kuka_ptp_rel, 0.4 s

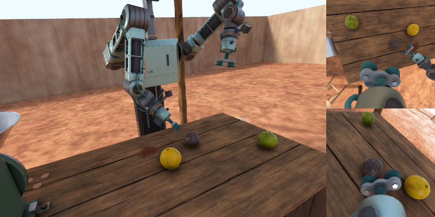R joints 119 -9 -8 123 -47 49 95, 542 -120 80, 70 42 -57, 71 -47 52, 40. L joints 132 23 60 93 56 -37 143, 565 102 307, 11 -27 -96, -42 -89 20, 40. Torso joints 679. Camera 1103 -429 397, -86 38 -33, 43 90 -8

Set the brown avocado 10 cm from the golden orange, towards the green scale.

R: PTP_REL {A1 -2.97, A2 0.77, A3 5.26, A4 -7.26, A5 10.81, A6 -2.14, A7 6.92}
R: GRIP(0.0)
L: PTP_REL {A1 0.05, A2 0.07, A3 0.08, A4 0.24, A5 0.00, A6 0.13, A7 0.15}
